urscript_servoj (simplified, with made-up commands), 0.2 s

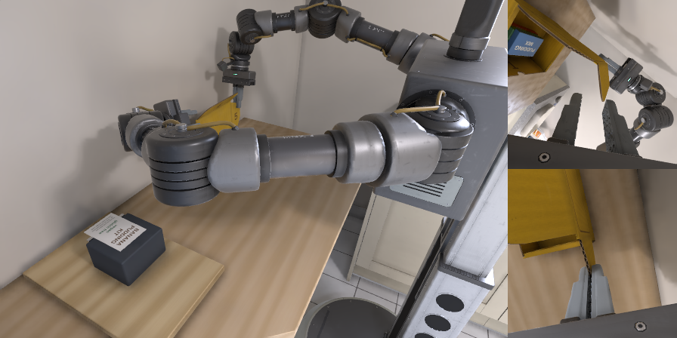R joints 109 4 -132 49 -60 51 -127, 676 -138 1080, -6 22 -97, 100 1 -6, 2. L joints 90 43 -102 78 -10 50 10, 640 150 1140, 5 -96 -27, 44 -22 87, 26. Torso joints 794. Base. Camera 99 785 1517, 40 -73 -55, -87 -49 3
right: servoj([1.8945, 0.0681, -2.3029, 0.8523, -1.0421, 0.8938, -2.2204])
right: rq_move(251)
left: servoj([1.5655, 0.7519, -1.7802, 1.3693, -0.1666, 0.8695, 0.1753])
left: rq_move(194)
set_torso([0.794])
set_base([0.000, 0.000, 0.0000])

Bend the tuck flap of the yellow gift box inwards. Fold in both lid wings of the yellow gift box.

right: servoj([1.8942, 0.0638, -2.3105, 0.8445, -1.0424, 0.9058, -2.2239])
right: rq_move(255)
left: servoj([1.7790, 0.7658, -1.9916, 1.4826, -0.2112, 0.7330, -0.0030])
set_torso([0.793])
set_base([0.000, 0.000, 0.0002])
